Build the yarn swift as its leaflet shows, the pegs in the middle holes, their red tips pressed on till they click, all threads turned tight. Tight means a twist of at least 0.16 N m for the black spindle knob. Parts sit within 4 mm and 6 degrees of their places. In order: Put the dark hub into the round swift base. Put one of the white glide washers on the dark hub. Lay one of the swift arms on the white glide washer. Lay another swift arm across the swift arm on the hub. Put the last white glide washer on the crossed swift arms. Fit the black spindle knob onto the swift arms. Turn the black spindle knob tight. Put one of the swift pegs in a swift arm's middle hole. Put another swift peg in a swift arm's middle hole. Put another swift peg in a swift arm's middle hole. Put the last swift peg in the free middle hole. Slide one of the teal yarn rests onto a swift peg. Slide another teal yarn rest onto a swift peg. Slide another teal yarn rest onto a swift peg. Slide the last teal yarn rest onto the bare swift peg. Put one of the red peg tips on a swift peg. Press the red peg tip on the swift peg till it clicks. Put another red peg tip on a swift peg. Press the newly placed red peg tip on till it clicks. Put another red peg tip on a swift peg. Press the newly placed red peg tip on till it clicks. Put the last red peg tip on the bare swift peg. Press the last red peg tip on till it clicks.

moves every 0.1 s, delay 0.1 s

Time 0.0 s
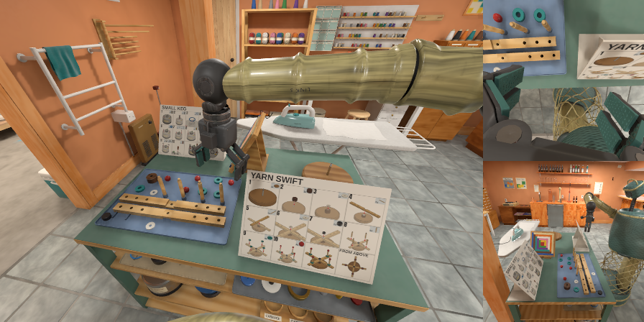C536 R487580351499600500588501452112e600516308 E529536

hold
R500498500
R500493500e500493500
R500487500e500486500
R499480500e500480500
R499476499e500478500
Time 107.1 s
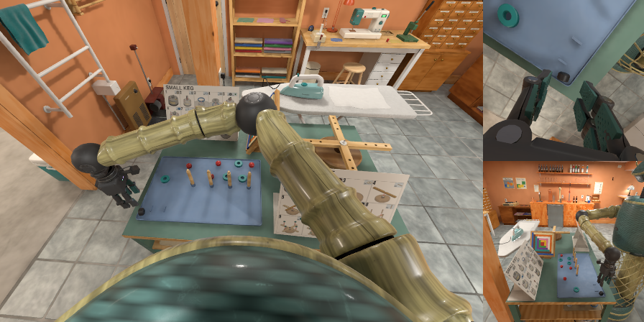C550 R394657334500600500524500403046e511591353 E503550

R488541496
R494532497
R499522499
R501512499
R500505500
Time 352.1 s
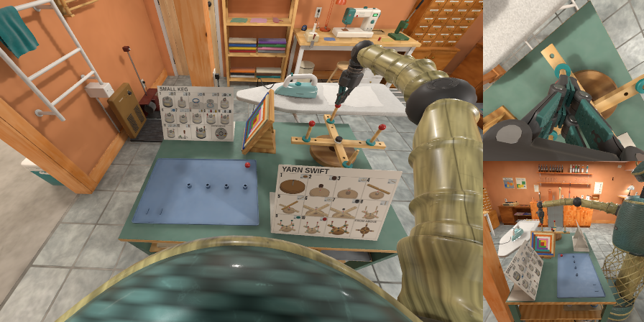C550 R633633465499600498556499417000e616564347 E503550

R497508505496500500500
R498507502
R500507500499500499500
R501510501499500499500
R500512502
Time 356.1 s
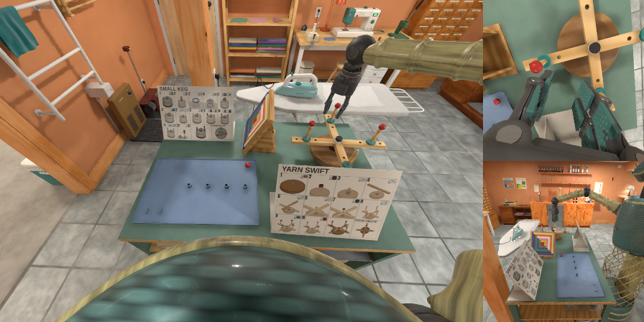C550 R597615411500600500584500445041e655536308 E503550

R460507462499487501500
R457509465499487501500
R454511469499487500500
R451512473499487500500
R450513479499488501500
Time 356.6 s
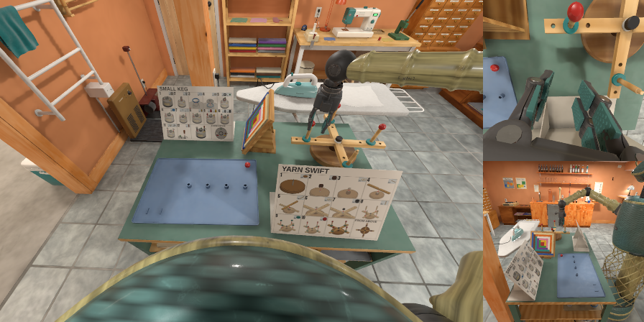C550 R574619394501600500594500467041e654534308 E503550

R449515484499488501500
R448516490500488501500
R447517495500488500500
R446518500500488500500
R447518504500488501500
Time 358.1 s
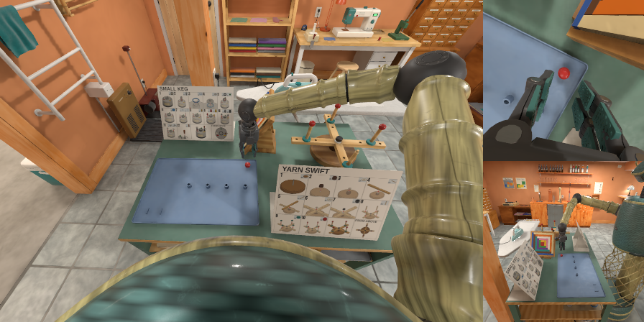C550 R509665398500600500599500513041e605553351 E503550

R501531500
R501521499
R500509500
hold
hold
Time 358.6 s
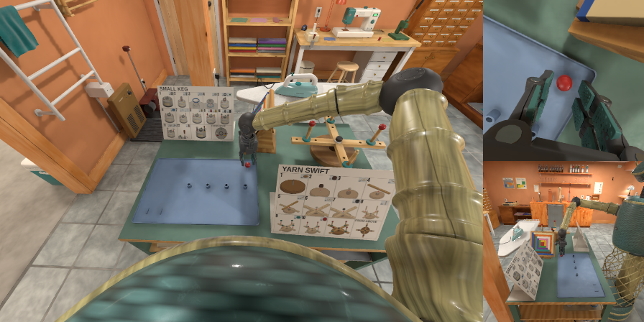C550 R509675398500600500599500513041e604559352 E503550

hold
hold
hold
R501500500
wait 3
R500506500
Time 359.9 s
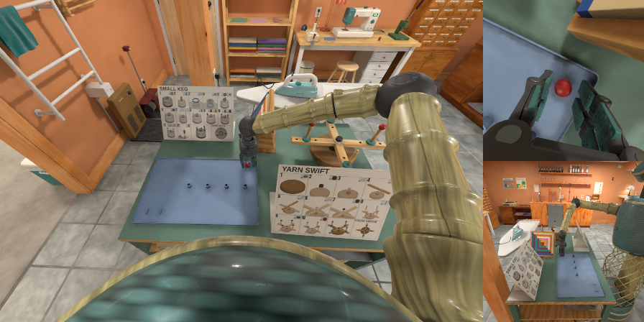C550 R510681399500600500599500513041e603563353 E503550

hold
R500502500
hold
R499500499500500500460
hold
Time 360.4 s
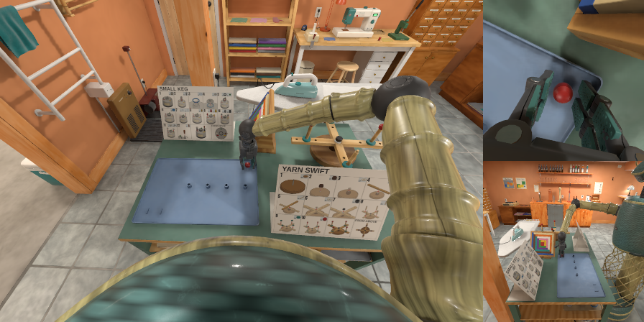C550 R510684399500600500599500513040e603565353 E503550

R500499500
hold
hold
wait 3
R500492500
R500483500
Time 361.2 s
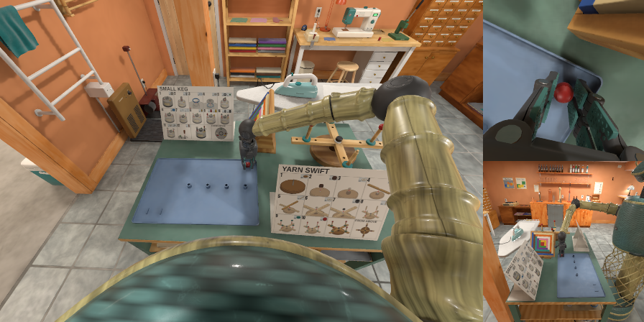C550 R510683399500600500599500513027e603564353 E503550

R500471500
R500462499
R503453498
R508450495
R517451491499501500500
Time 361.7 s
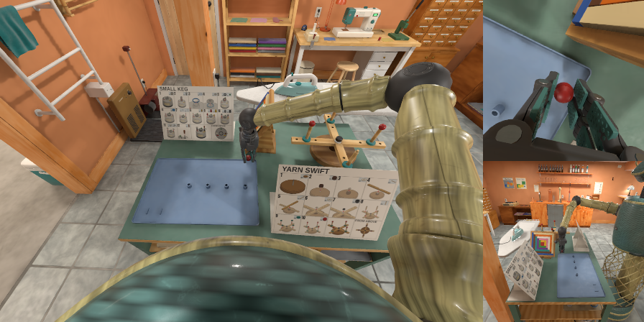C550 R511664398500600501599500513027e608551349 E503550

R526457486499503500500
R535467482499505500500
R541475478499506500500
R545482477499506500500
R548485478500507500500
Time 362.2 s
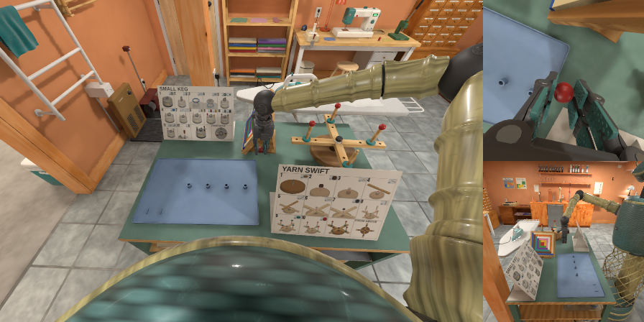C550 R528645389499600500600501506027e628540335 E503550

R550487481500507500500
R550487484499507499500e542498464
R551487487499508499500
R552486491499509499500
R552486494499508500500
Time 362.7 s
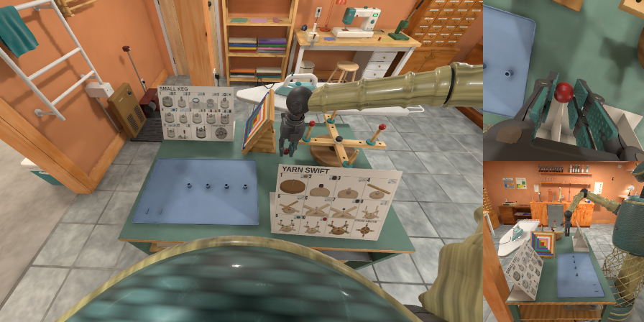C550 R554638380499600501600501492027e650538315 E503550

R553486497499508500500
R553487500500508499500
R553487502500508499500
R552486503500508499500
R552486502500508499500
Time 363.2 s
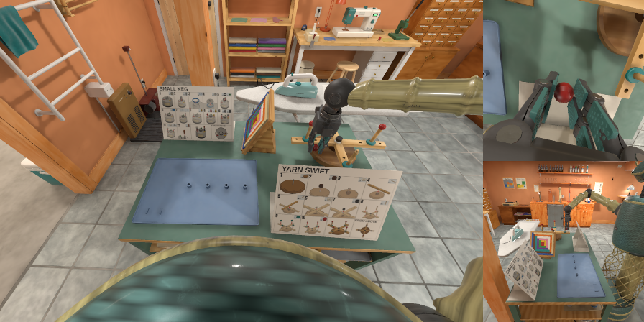C550 R583630380499600500597501477027e665540295 E503550

R552486503500508499500e520510469
R552486503499507500500
R552486503500507500500
R550487503500507499500
R545490502500506499500
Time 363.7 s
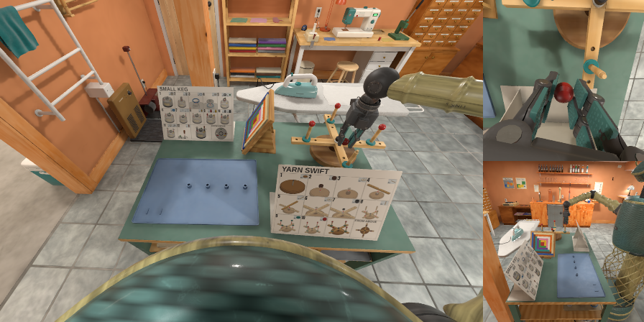C550 R611623381498600501593502464027e674545278 E503550

R537495502500504499500
R526507502500502499500
R515518501
R506521500
R501516500
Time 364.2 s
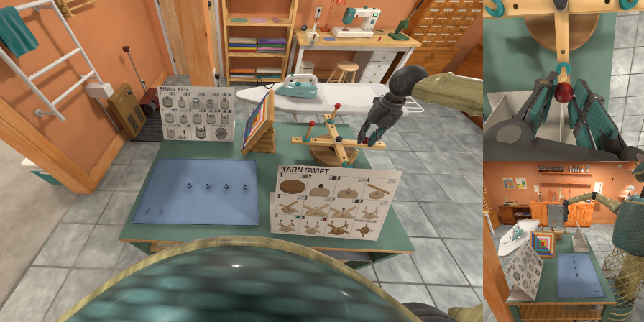C550 R626626381499600500591501460027e677548274 E503550

R499508500
hold
hold
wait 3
R498499500
hold
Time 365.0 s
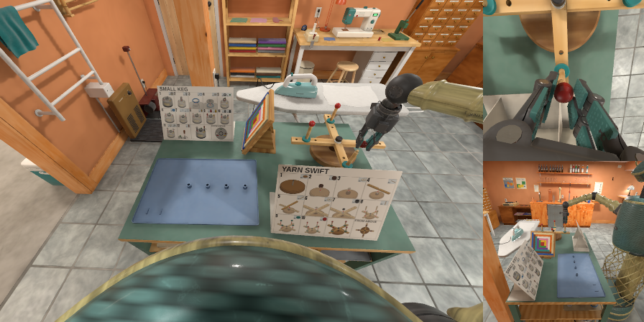C550 R626629382499600500591501460027e677549275 E503550

hold
hold
R498505499
R497511498
R497512498
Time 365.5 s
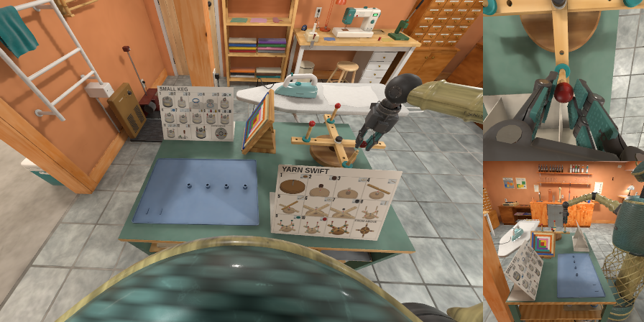C550 R626631382499600500591501459027e677549275 E503550

R498509499
R499506500
R499504499
R499504498502500500500
R499505496503500500500
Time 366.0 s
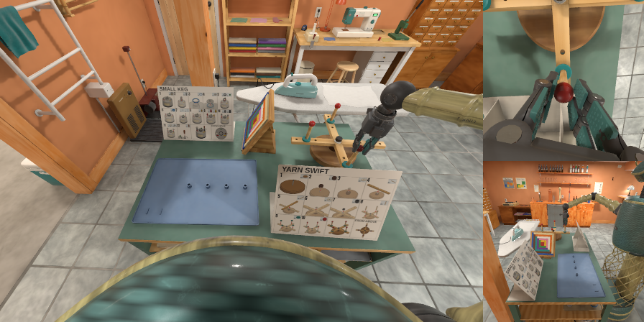C550 R625635381499600501591501459027e677550275 E503550

R499505495504500500500
R499505496
R499503498502500500500
hold
hold
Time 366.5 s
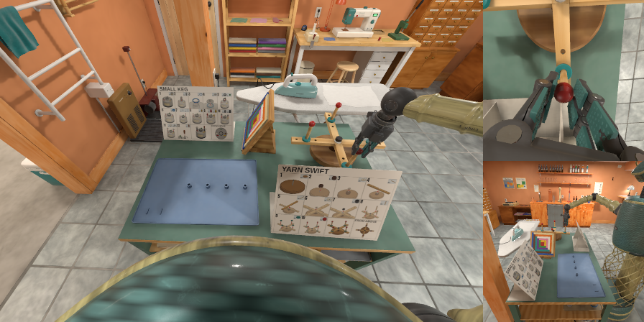C550 R625637379499600506591503460027e679552272 E503550

R499502499
R499505499
R499507499501500499500
R500507499
hold
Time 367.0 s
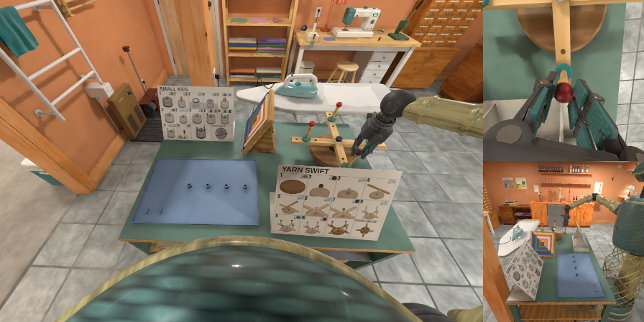C550 R625639379500600507591503460027e679553272 E503550

hold
R499504500
hold
R499503500
R501500501499500500500
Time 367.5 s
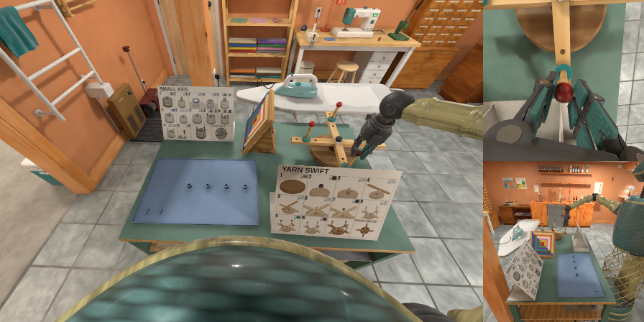C550 R625639379500600507591503460027e679553272 E503550

R501498502497500501500
R501496503497500501500
R501494504497500500500
R501493503497501500500
R501493503497500500514
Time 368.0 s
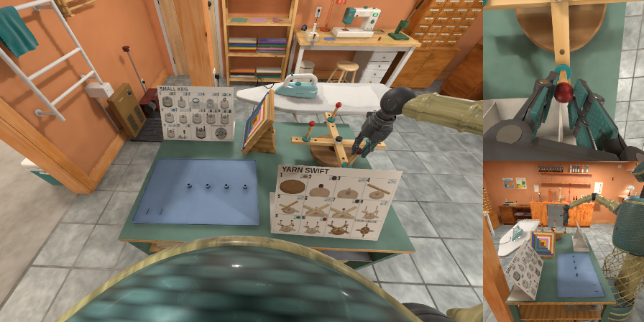C550 R626637381499600502591502459027e677551274 E503550

R500496502
R500498501
hold
hold
hold
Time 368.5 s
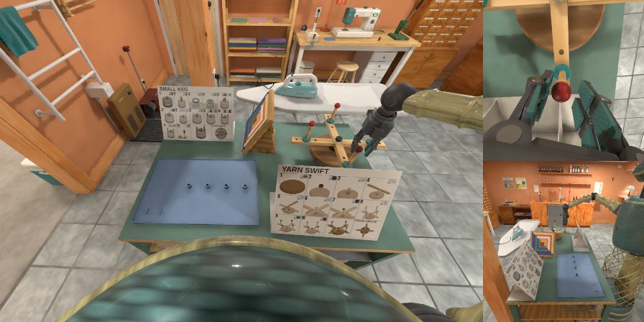C550 R626636381499600500591501460041e677550275 E503550

hold
hold
hold
hold
R499498500
R499493500
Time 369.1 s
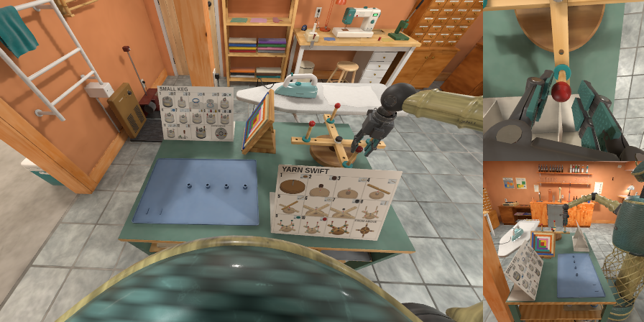C550 R626636381499600500591501460041e677550275 E503550

R499487500
R498485501
R497488502
R497494501
hold
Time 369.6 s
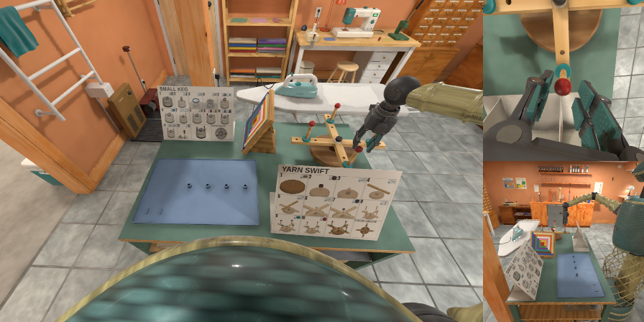C550 R626630382499600500591501460041e677549275 E503550

hold
R500499500500500500460
hold
hold
hold
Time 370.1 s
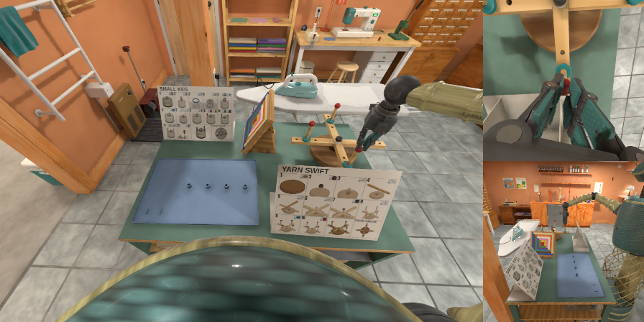C550 R626630382499600500591501460000e677549275 E503550

hold
hold
R499503499
R499506498501500499500
R499508496503501499500
R499508494504500500500e506511489
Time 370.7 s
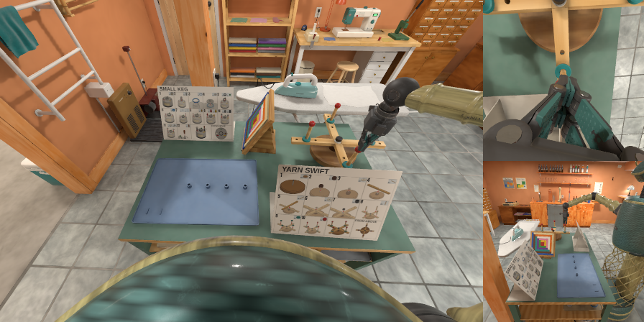C550 R626633381500600502591501459000e677550274 E503550

R499507495504500500500
R499507497
R498508498501500500500
R499510498501500500500
R500512499501500500500
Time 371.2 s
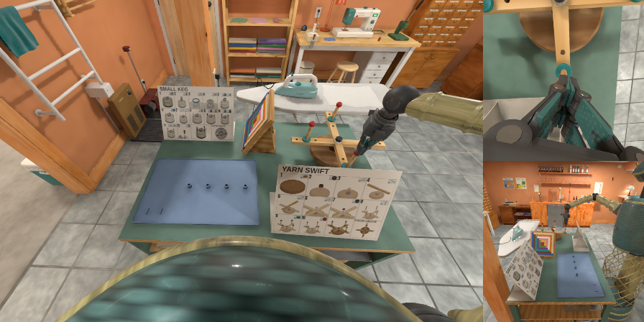C550 R626635379500600507591503459000e679553271 E503550

R501513499
R501513499500500500500
R500509500
R500508500
hold
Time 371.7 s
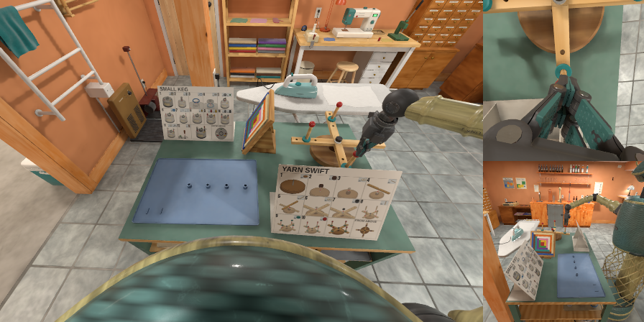C550 R626637379500600508591503459000e680553271 E503550

hold
R500505501499500500500
R500501501
R500499502498500500500
R500496502
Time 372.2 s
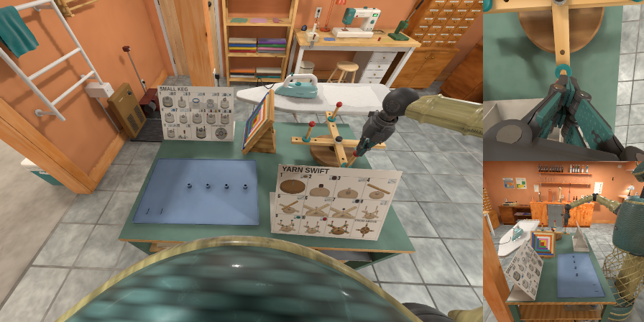C550 R626636379500600507591503459000e679553271 E503550

R500494502
R500492502498500500500
R500491504496500500500
R499492506495500500500
R499495505
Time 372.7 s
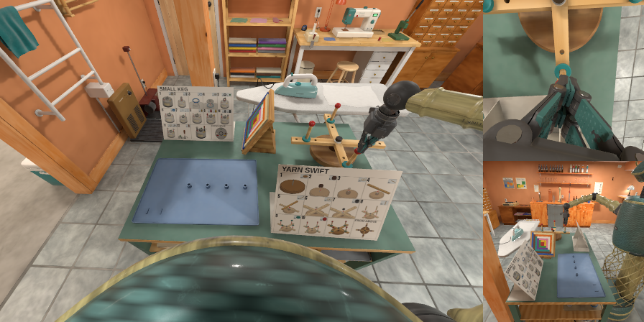C550 R626632381499600501591501459000e677550274 E503550

hold
hold
hold
hold
hold
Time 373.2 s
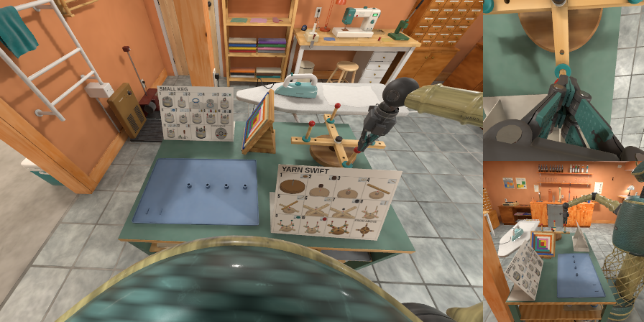C550 R626632382499600501591501459000e677550275 E503550

hold
R499492500
R499484500
R499473500
R498464499500500500540
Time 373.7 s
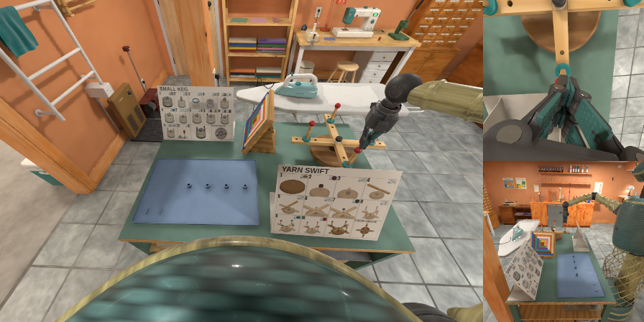C550 R626626382499600501591501459000e677548274 E503550

R496457496500500500540
R492456490500500500540
R485464481500500500540
R479474473499500500540
R476483469499500500540
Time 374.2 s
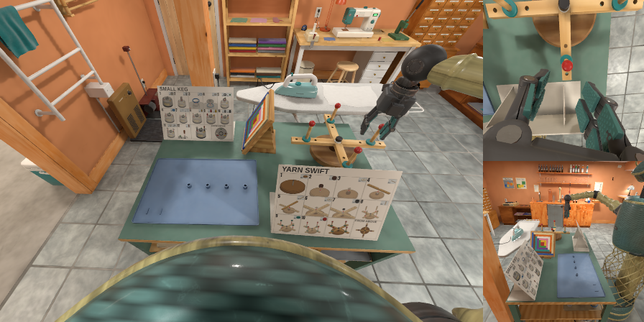C550 R620606374499600501591501459068e678544268 E503550

R477491471499500500540
R482496478500500500522
R488497485
R494498493
R497500498
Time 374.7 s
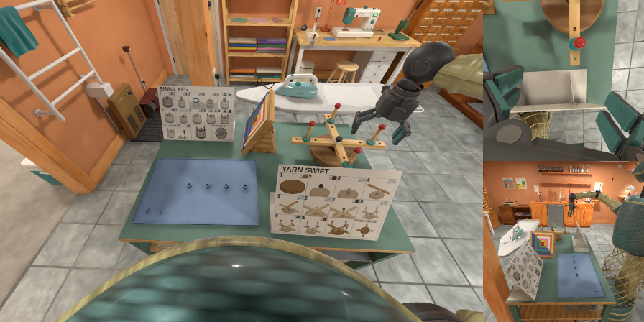C550 R612603364500600502591501459112e680545263 E503550

R499501500499500500500
hold
hold
hold
hold
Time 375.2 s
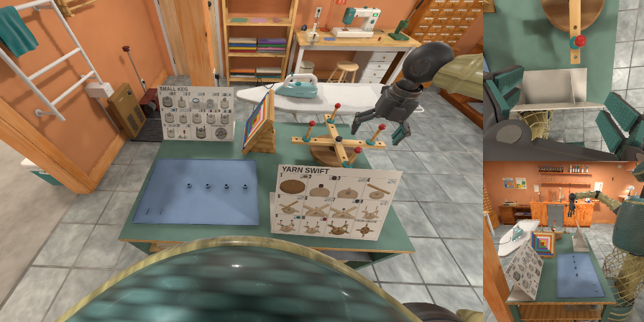C550 R612603364500600501591501459112e679545264 E503550

hold
hold
hold
hold
hold
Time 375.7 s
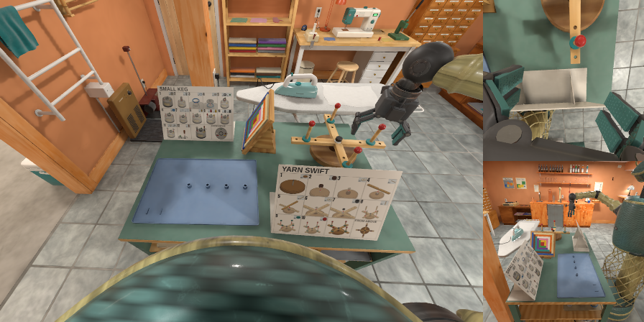C550 R612603364500600501591501459112e679545264 E503550

done
